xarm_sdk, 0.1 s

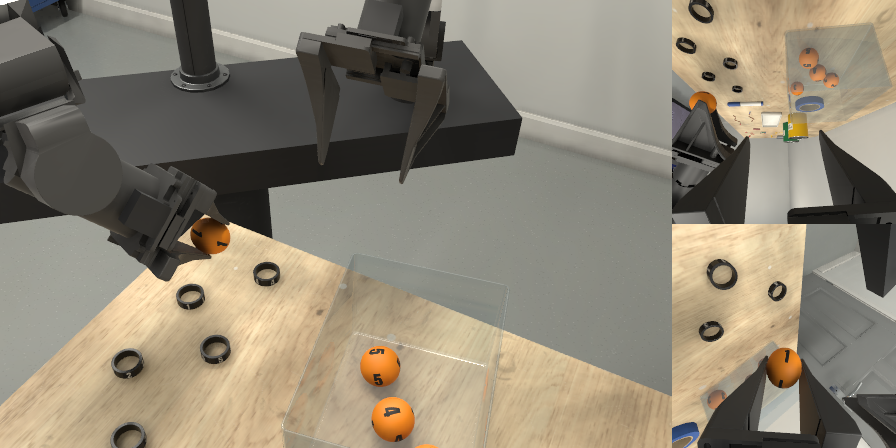R 383 -10 121, 0 73 -68, -50 59 63, 34. L 396 142 197, 65 -42 -64, 51 86 -4, 75. Camera 875 12 564, -73 16 -67, 21 98 0
right.set_servo_cartesian([382.5, -9.5, 120.7, 137.2, 21.3, -158.7])
right.set_gripper_position(389)
left.set_servo_cartesian([396.1, 141.7, 197.2, -176.0, 50.4, 152.6])
left.set_gripper_position(848)

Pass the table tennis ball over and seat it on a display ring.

right.set_servo_cartesian([374.0, -17.5, 105.9, 145.0, 23.5, -155.7])
right.set_gripper_position(376)
left.set_servo_cartesian([395.7, 153.4, 198.1, -178.2, 43.7, 154.4])
